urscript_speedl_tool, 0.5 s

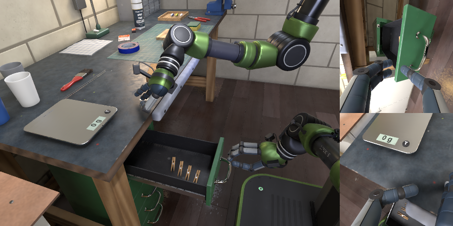R -114 372 515, -60 78 -17, -16 9 98, 59, tips 0 27 116, 12 103 128, -12 102 130. L 171 556 490, -86 43 28, 41 90 -13, 17, tips 0 18 146, 12 -17 146, -12 -16 146. Camera 691, -4 59 81, 100 7 0

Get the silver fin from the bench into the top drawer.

speedl(in_tool([0.017, -0.083, 0.026, 0.00, 0.00, 0.00]), a=5) # right
rq_move(132) # right
set_thumb([0.000, 0.000, 0.000]) # right
set_index([0.000, 0.000, 0.000]) # right
set_middle([0.000, 0.024, -0.022]) # right
speedl(in_tool([-0.064, -0.101, 0.115, 0.00, -0.16, -0.07]), a=5) # left
rq_move(220) # left
set_thumb([0.000, 0.000, 0.000]) # left
set_index([0.000, 0.000, 0.000]) # left
set_middle([0.000, 0.000, 0.000]) # left
